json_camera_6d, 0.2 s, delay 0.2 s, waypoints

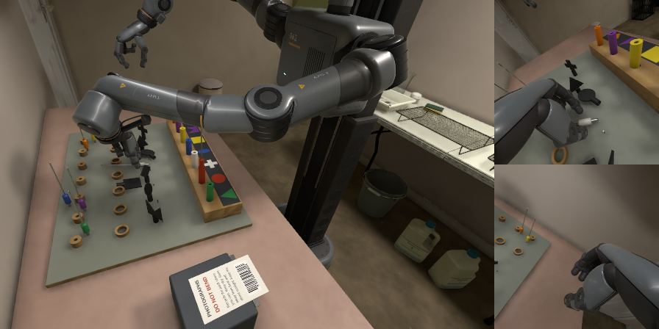R -391 -351 872, -9 79 61, -94 13 -32, 35, tips 17 21 124, 26 73 125, 6 72 125, -13 40 67. L -321 -14 725, 11 77 62, 43 53 -73, 12, tips 17 -27 124, 25 -66 125, 6 -44 75, -13 -40 67. Base. Camera 1315, 10 -79 -60
{"right": {"position": [-0.391, -0.351, 0.872], "rotation": [0.330, 0.600, -0.729, -0.939, 0.131, -0.317], "gripper": 0.035, "thumb": [0.017, 0.021, 0.124], "index": [0.026, 0.073, 0.125], "middle": [0.006, 0.072, 0.125], "ring": [-0.013, 0.040, 0.067]}, "left": {"position": [-0.321, -0.014, 0.725], "rotation": [0.896, -0.348, 0.275, 0.430, 0.530, -0.731], "gripper": 0.012, "thumb": [0.017, -0.027, 0.124], "index": [0.025, -0.066, 0.125], "middle": [0.006, -0.044, 0.075], "ring": [-0.013, -0.040, 0.067]}, "base": [0.000, 0.000, 0.000]}

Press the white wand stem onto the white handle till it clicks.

{"right": {"position": [-0.391, -0.350, 0.871], "rotation": [0.328, 0.596, -0.733, -0.940, 0.127, -0.317], "gripper": 0.035, "thumb": [0.017, 0.021, 0.124], "index": [0.026, 0.073, 0.125], "middle": [0.006, 0.072, 0.125], "ring": [-0.013, 0.040, 0.066]}, "left": {"position": [-0.322, -0.008, 0.730], "rotation": [0.899, -0.342, 0.272, 0.425, 0.535, -0.730], "gripper": 0.011, "thumb": [0.017, -0.027, 0.123], "index": [0.025, -0.066, 0.125], "middle": [0.006, -0.044, 0.075], "ring": [-0.013, -0.040, 0.066]}, "base": [0.000, 0.000, 0.001]}
